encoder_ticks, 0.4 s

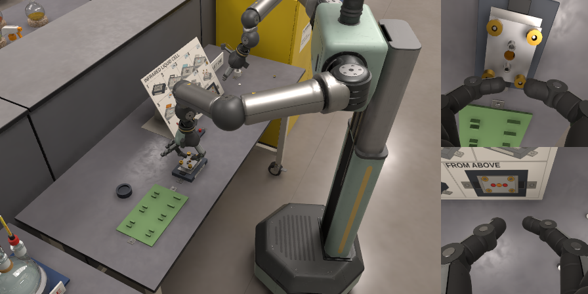R joints 101 75 -120 132 -65 -37 -108, 452 -374 142, 42 -16 -89, -36 -93 0, 17, tips 0 -18 145, 23 103 129, 0 16 146, -23 102 130. L joints 85 21 -105 80 -73 -2 134, 565 113 73, 0 0 -100, -96 26 0, 17, tips 0 18 129, 23 -102 130, 0 -16 131, -23 -101 131. Torso joints 792. Base. Camera 368 1210 1146, 5 -74 -67, -100 -7 0
3192,2900,685,3548,1308,1633,822,17,0,-18,145,23,103,129,0,16,146,-23,102,130,3015,2289,855,2960,1223,2029,3573,17,0,18,129,23,-102,130,0,-16,131,-23,-101,131,792,0,0,2048

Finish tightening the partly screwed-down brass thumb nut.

3192,2900,685,3548,1309,1633,821,17,0,-19,145,23,103,129,0,16,146,-23,102,130,2972,2320,905,2964,1199,1984,3833,17,0,19,129,23,-102,129,0,-17,131,-23,-103,129,792,0,0,2048
